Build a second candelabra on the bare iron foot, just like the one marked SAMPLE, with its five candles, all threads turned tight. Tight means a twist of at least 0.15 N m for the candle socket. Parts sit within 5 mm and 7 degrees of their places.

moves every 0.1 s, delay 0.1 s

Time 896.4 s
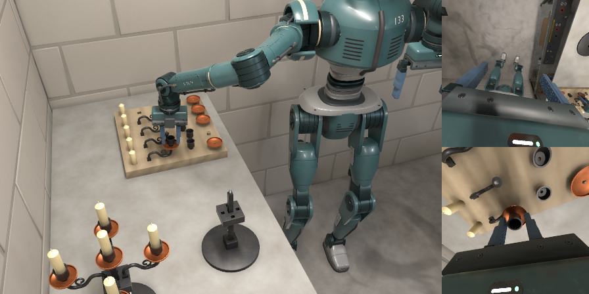C539 R453709513494600497598507520037e515623479 L618635462500600500401500489110e685593492

R500500500503444501500
R500500500503449502500
R500500499502468501500
R500500500501489500500
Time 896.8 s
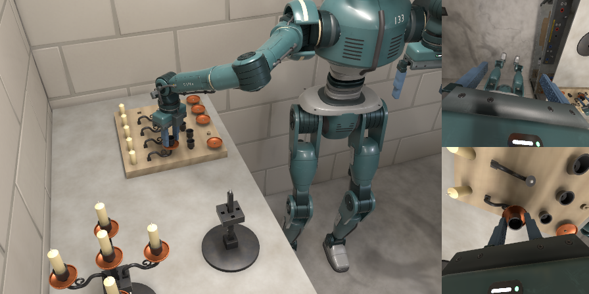C539 R453709513494600497555506583037e516626479 L618635462500600500401500489110e685593492

hold
R500500500500500500500
hold
R500500500500500500463
hold
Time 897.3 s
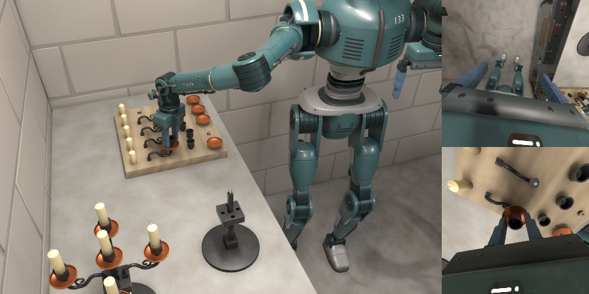C539 R453709513494600498552505586037e516626479 L618635462500600500401500489110e685593492

hold
hold
R500501500500504500500
R500501500499521500500
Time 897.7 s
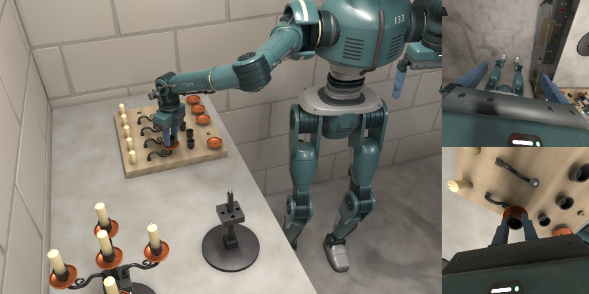C539 R453709513494600498552505585028e516626479 L618635462500600500401500489110e685593492

R500501500498539500500
R500501500497547499500
R500501500497548499500
R500501500497549499500
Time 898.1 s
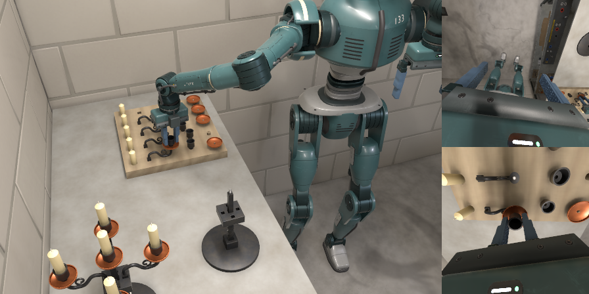C539 R453709513494600498590507542028e516625479 L618635462500600500401500489110e685593492

R500501500497549499500
R501501500497549499500
R501501500497547499500
R501501500497538499500
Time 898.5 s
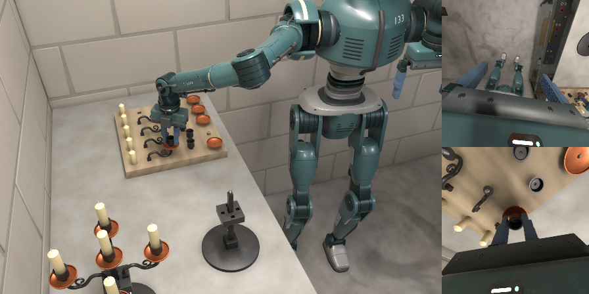C539 R453709513493600498595506469028e516624479 L618635462500600500401500489110e685593492

R501501500498528499500
R501501500498524499500
R501501500498523499500
R501501500498523499500
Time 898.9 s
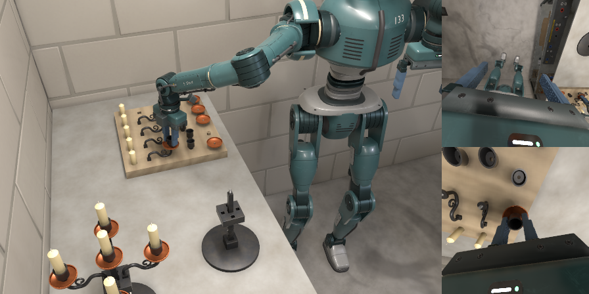C539 R453709513493600498573504431028e515623479 L618635462500600500401500489110e685593492

R501501500499522499500
R501501500499516499500
R500501500499510499500
R500501500499509500500
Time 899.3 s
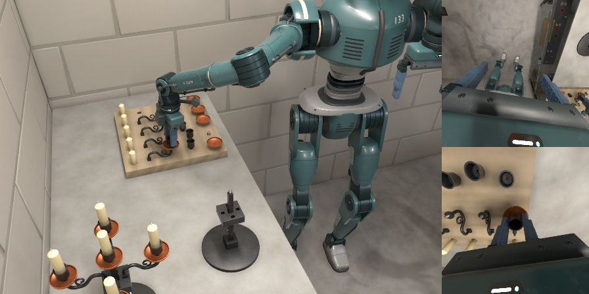C539 R453709513494600498552501414028e515622480 L618635462500600500401500489110e685593492

R500501500500508500500
R500500500500508500500
R499500500499508500500
R499500500499508500500
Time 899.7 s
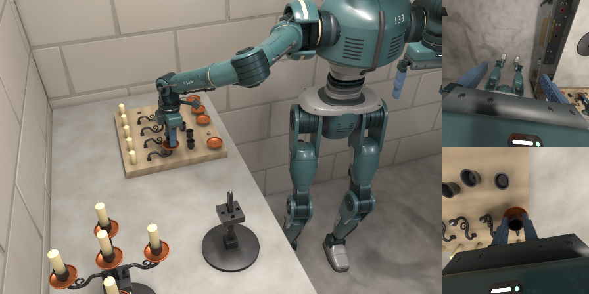C539 R453709513494600498540501409028e515622480 L618635462500600500401500489110e685593492

R500500500500507500500
R500500500500507500500
R500500500499508500500
R500500500499508500500
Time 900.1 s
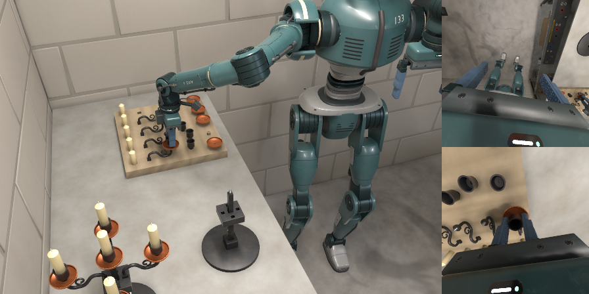C539 R453709513493600498530500405028e515622480 L618635462500600500401500489110e685593492

R500501501500509499500
R500501501500514499500
R500500500500500500500
hold
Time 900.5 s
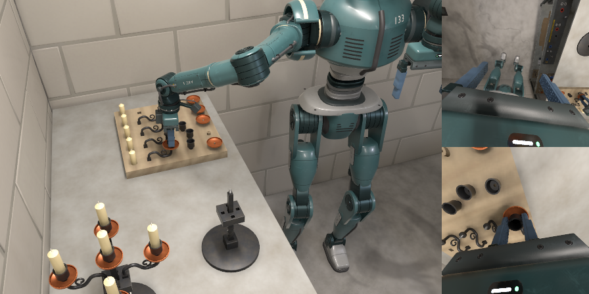C539 R453709513494600498516499401028e515622480 L618635462500600500401500489110e685593492

hold
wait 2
R500500499499500500500
R500500499499505500500
R500500499499510500500
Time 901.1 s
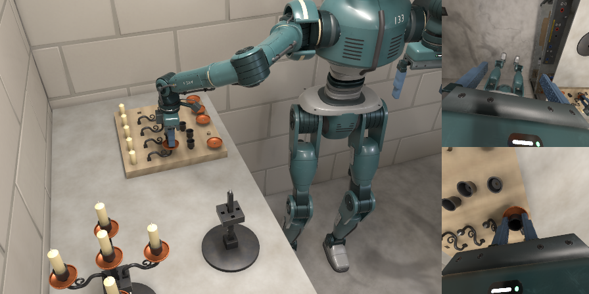C539 R453709513494600498522499402027e515622480 L618635462500600500401500489110e685593492

R500500501500508500500
hold
hold
hold
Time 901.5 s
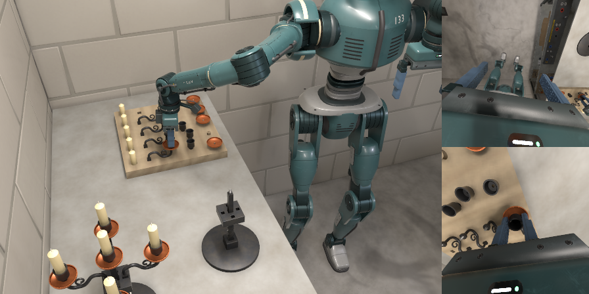C539 R453709512493600497513498401027e515622480 L618635462500600500401500489110e685593492

R500500501500501500539
hold
hold
hold
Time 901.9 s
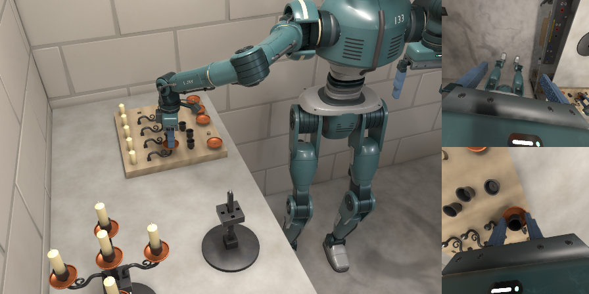C539 R453709513493600497512498401044e515622480 L618635462500600500401500489110e685593492

hold
hold
R500498500
R501487500
